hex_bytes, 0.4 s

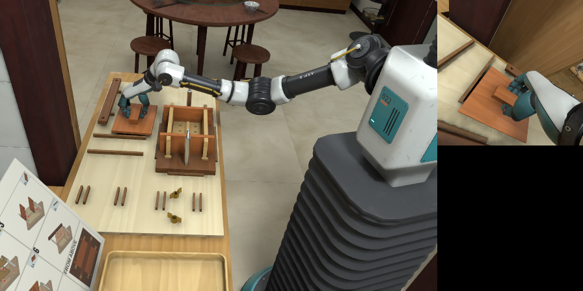R -211 729 1029, 0 100 1, -100 0 0, 32, tips 15 26 123, 21 72 125, 4 72 125, -12 74 121, -27 76 109. Base. Camera 777, 7 63 77, 99 -10 0

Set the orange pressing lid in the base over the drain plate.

7FC809765800800800E198118E77C57FF7737E48007A17EE80079880180079A801800800800
